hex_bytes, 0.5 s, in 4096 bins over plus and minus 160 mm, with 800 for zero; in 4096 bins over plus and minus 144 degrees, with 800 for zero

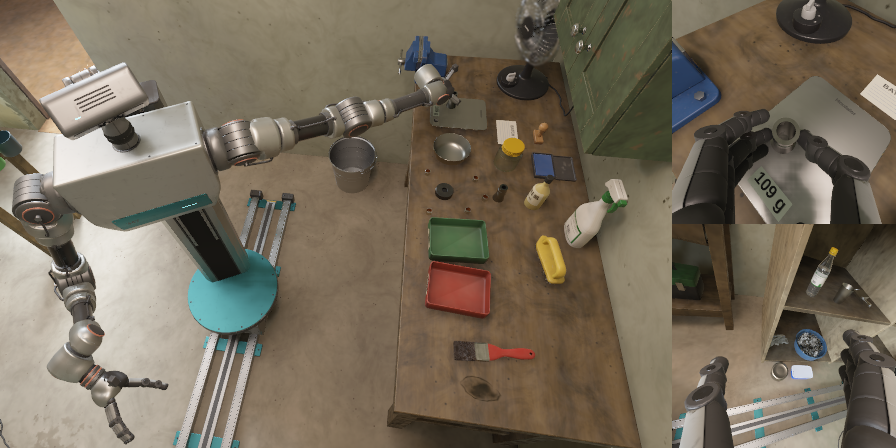R -556 1171 126, 73 52 -44, -29 -34 -89, 126, tips 0 -75 145, 23 74 147, 0 74 147, -23 74 147. L 421 1107 1238, 57 72 39, 56 0 -83, 26, tips 0 24 145, 23 -25 146, 0 -20 146, -23 -25 146. Base. Camera 1172, -3 86 51, 100 3 0

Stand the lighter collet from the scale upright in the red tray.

800800800800800800000800800800800800800800800800800800800800800800800800800AC780084A8018007D38018007B08008007D3801800800800
